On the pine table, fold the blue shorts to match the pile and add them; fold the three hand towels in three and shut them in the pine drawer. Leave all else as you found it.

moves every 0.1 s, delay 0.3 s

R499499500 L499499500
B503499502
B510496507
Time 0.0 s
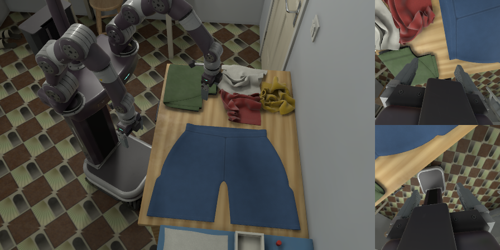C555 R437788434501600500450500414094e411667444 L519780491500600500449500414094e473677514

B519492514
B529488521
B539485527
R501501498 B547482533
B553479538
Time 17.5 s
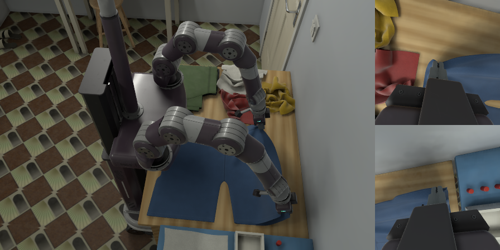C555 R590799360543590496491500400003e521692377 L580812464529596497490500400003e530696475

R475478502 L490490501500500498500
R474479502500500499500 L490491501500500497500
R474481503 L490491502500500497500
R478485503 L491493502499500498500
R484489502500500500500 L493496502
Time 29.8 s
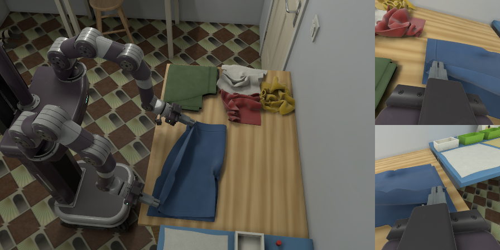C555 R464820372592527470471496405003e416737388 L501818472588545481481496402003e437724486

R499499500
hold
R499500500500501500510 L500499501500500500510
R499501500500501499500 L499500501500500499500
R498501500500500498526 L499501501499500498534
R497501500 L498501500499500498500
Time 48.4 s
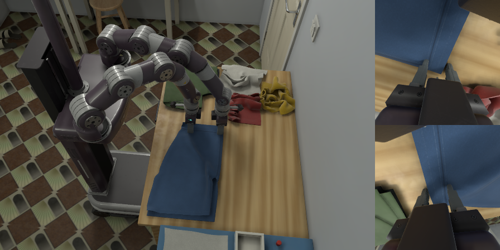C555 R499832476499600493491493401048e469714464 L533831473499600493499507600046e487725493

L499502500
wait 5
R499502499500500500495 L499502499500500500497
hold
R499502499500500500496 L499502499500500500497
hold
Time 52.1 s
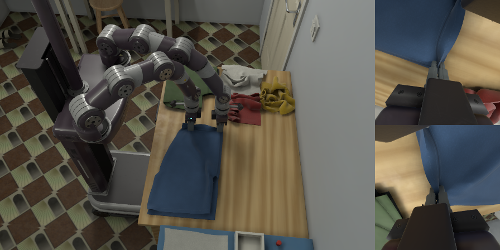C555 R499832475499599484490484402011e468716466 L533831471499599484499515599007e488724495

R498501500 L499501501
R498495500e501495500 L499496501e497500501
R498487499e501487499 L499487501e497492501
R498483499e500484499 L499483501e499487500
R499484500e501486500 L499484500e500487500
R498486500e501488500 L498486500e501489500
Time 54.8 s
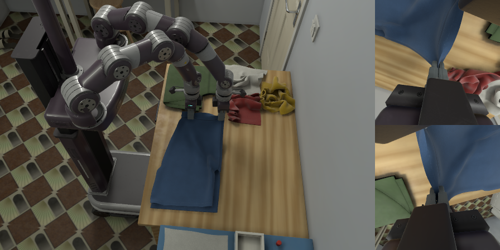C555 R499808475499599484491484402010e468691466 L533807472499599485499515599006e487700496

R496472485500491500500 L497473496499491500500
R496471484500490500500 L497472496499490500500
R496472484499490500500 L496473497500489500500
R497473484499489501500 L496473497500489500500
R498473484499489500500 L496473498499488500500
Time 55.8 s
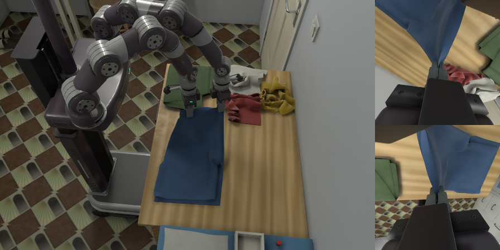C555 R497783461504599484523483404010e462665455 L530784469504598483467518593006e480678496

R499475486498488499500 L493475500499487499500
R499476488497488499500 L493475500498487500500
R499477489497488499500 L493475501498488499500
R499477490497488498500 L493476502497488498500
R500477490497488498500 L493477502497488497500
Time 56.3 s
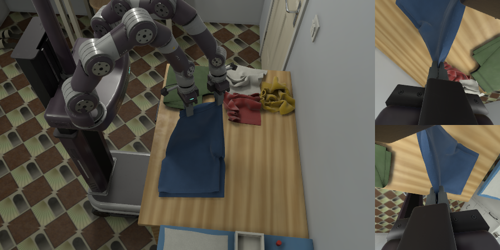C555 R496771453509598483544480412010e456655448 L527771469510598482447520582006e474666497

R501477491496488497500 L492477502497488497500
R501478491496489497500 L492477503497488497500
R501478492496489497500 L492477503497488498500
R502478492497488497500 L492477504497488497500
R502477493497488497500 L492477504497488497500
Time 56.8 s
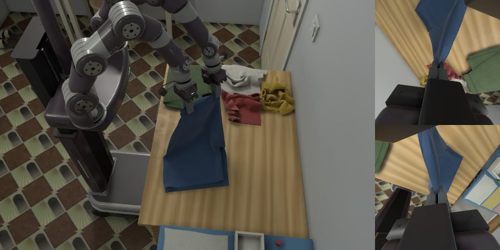C555 R497759448518596480561473425009e448647444 L524759469518596479432527568006e465655500

R502477494496489497500 L492478504497488497500
R502477496496489497500 L491478504497488497500
R502478497496489496500 L491477504497489497500
R503478499497489495500 L491477504497489496500
R503477500497489494500 L491477504497489495500
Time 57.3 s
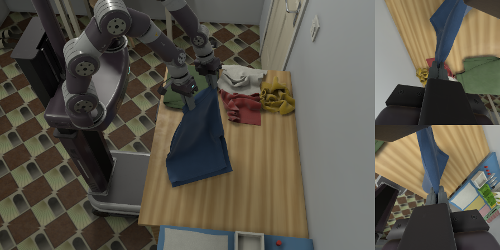C555 R498748444527594479573466441009e440640440 L520748471528594479420535550005e455646503

R503477500497489494500 L491478505497489494500
R502478500497490493500 L491478505497490494500
R503478500497490493500 L491478505498490494500
R503478500497490493500 L491478505498490494500
R503477501497490493500 L491477505497489493500
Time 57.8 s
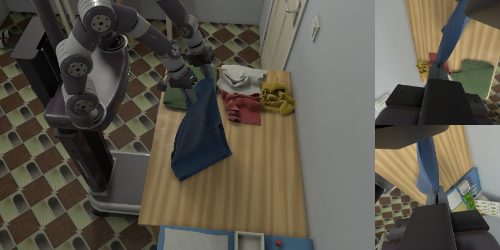C555 R500736443540590481580456459009e430635437 L515736474540589480416545531005e443639507

R502476501497490493500 L491476505497489493500
R502474501497489494500 L491475506497489494500
R502473501498490493500 L492474506498490494500e476495510
R502472502498492492500 L493472506498491493500e477494510
R502470503499493491500 L493470505499493492500e477494511
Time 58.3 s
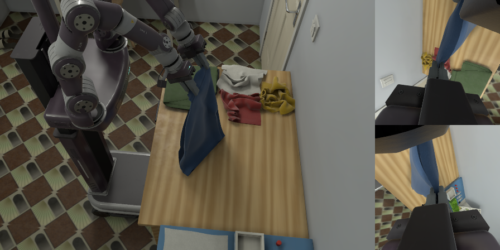C555 R502725444554583485580444477009e421632433 L511725477554583485418556513005e430635511

R501468504499493491500 L493468505499493491500e476495511
R500471505499494492500 L494471505499494492500e480495510
R500477504499496494500e491499496 L495477504499495494500e487494507
R501484503499497496500 L497485503499497496500e492496504
Le496499502
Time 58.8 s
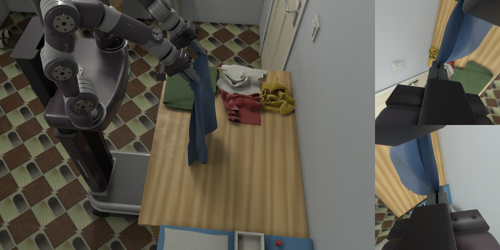C555 R503710445567574491573433490009e410629428 L508709480567574491426567499005e418632517

hold
hold
hold
hold
hold
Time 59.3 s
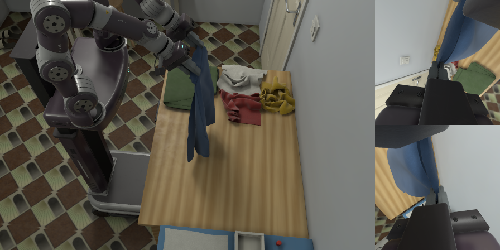C555 R504705446570571493570429493009e408629427 L507705481570571493429570496005e416631518

hold
hold
hold
hold
hold
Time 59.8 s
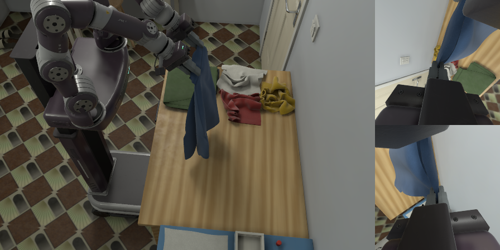C555 R504705446570571493570429493009e408629427 L507705481570571493429570496005e416631518

hold
hold
hold
hold
hold
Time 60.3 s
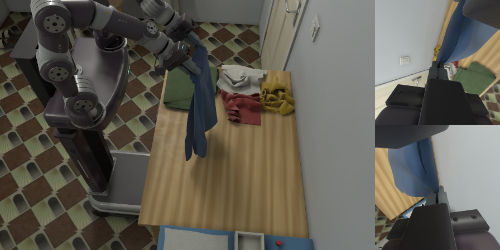C555 R504705446570571493570429493009e408629427 L507705481570571493429570496005e416631518

hold
hold
hold
hold
hold
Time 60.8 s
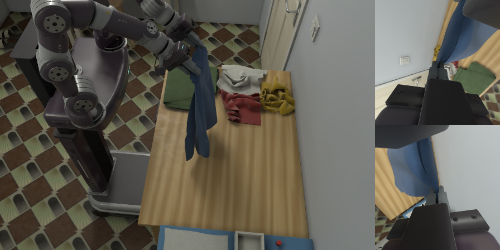C555 R504705446570571493570429493009e408629427 L507705481570571493429570496005e416631518

hold
hold
hold
hold
hold
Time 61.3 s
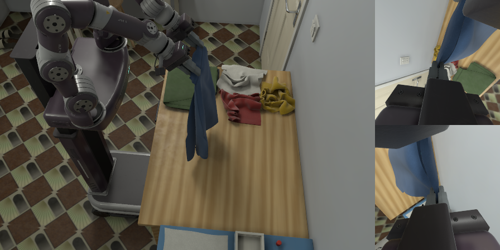C555 R504705446570571493570429493009e408629427 L507705481570571493429570496005e416631518

hold
hold
hold
hold
hold
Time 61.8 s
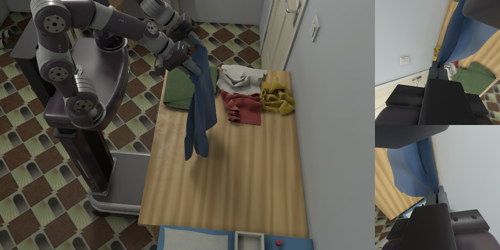C555 R504705446570571493570429493009e408629427 L507705481570571493429570496005e416631518

hold
hold
hold
hold
hold
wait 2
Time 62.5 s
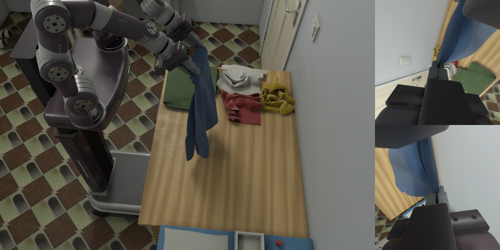C555 R504705446570571493570429493009e408629427 L507705481570571493429570496005e416631518

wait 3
B500503500
B500511500
B500522500
B500534500
B500544500
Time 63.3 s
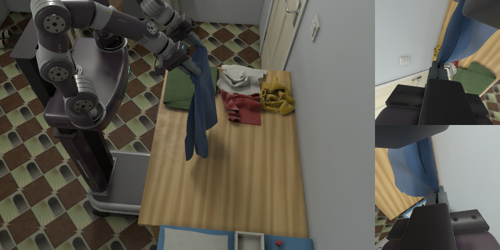C555 R504705446570571493570429493009e408629429 L507705481570571493429570496005e416631520

B500553500
B500559500
B500564500
B500567500
B500569500
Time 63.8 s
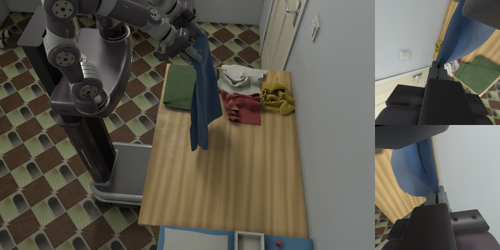C555 R506705469570571493570429493009e410629453 L509705503570571493429570496005e418631544

B500567500
B500564500
B500559500
B500553500
B500544500
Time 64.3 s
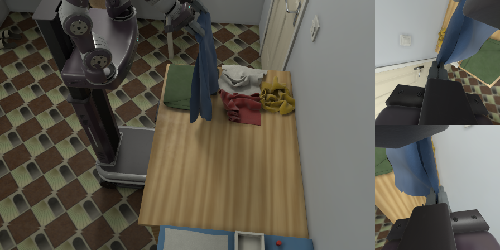C555 R509705504570571493570429493009e414629488 L513705538570571492429570496005e422631578

B500534500
B500523500
B500511500
hold
hold
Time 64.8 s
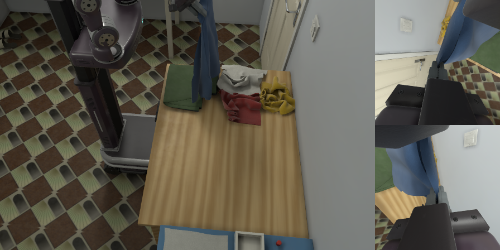C555 R512705528570571493570429493009e416629509 L515705562570571492429570496005e424631600

B500500500
hold
hold
hold
hold
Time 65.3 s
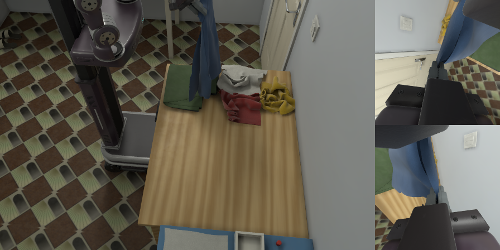C555 R512705528570571493570429493009e416629510 L515705562570571493429570496005e424631600

hold
hold
hold
hold
hold
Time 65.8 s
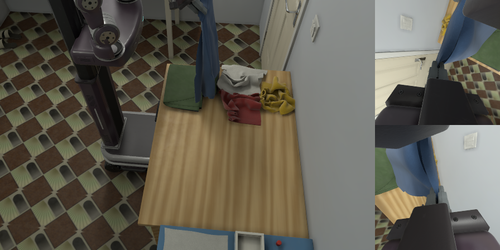C555 R512705528570571493570429493009e416629510 L515705563570571493429570496005e424631600

hold
hold
hold
hold
hold
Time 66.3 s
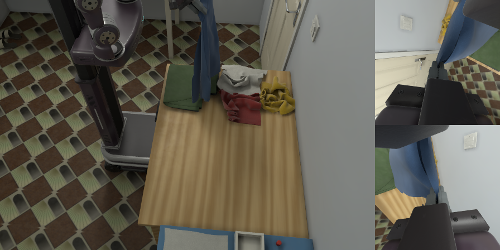C555 R512705529570571493570429493009e416629510 L515705563570571493429570496005e424631600

hold
hold
R499499500
hold
hold
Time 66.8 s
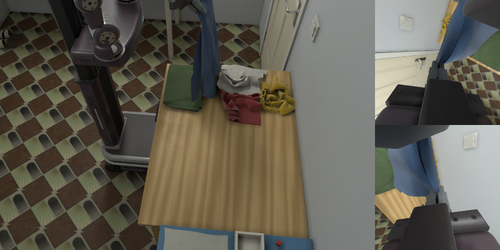C555 R512705528570571493570429493009e416629510 L515705563570571493429570496005e424631600

hold
hold
hold
hold
hold
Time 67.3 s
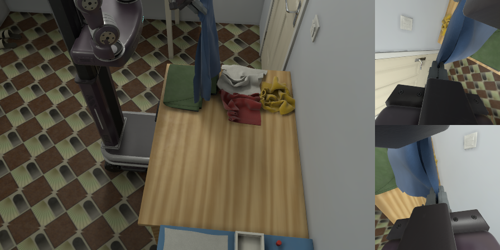C555 R512705528570571493570429493009e416629510 L515705563570571493429570496005e424631600

hold
hold
hold
hold
hold
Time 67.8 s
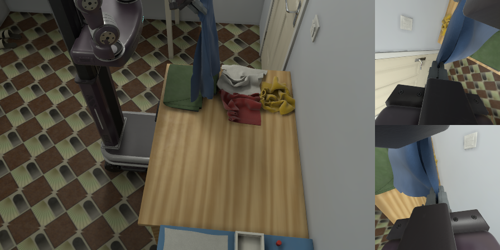C555 R512705528570571493570429493009e416629510 L515705563570571493429570496005e424631600

hold
hold
hold
hold
hold
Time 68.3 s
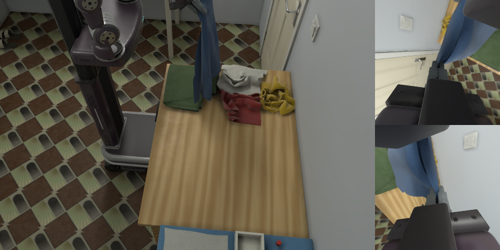C555 R512705528570571493570429493009e416629510 L515705563570571493429570496005e424631600

hold
hold
hold
hold
hold
hold
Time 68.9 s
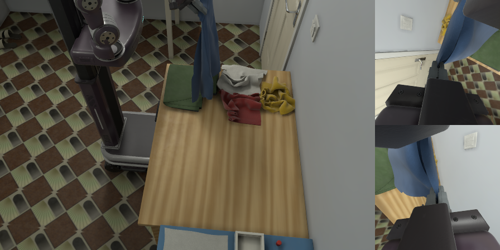C555 R512705528570571493570429493009e416629510 L515705563570571493429570496005e424631600

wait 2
R505500499 L504500499
R510502498500500500500 L510502498500500500500
R515506497500500501500 L516506497500500501500
R517509497 L517510497501500501500e520499488
R511513499501500501500 L511514499501500501500e517499489
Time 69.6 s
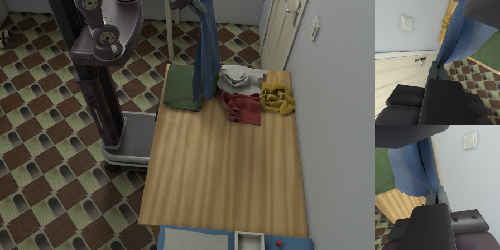C555 R513705528570571493571429493009e418629511 L516705563570571493429570496005e426631599

R502516500501500502500 L503517500500499502500e512501493
R495518501500500503500 L496518502500499502500e508504495
R492518503500500503500 L492518504500500503500
R490516505500499503500 L489516505500500503500
R487513506500499503500 L487513506500500504500
